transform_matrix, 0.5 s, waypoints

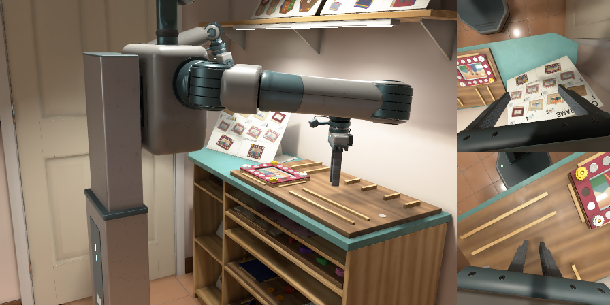R 569 -177 77, 0 1 -100, 57 82 0, 30. L 525 465 313, 30 -1 -95, 1 100 0, 128. Base. Camera -429 -1198 524, 48 84 -25, 87 -50 2
right matrix: -0.819 0.574 -0.002 0.569 0.574 0.819 0.005 -0.177 0.005 0.003 -1.000 0.077; gripper: 0.030
left matrix: -0.955 0.007 0.297 0.525 0.006 1.000 -0.006 0.465 -0.297 -0.004 -0.955 0.313; gripper: 0.128
base: 0.000 0.000 0.000

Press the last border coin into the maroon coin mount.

right matrix: -0.818 0.575 -0.004 0.586 0.575 0.818 0.002 -0.358 0.004 -0.001 -1.000 0.070
left matrix: -0.955 0.007 0.297 0.525 0.006 1.000 -0.005 0.465 -0.297 -0.003 -0.955 0.314
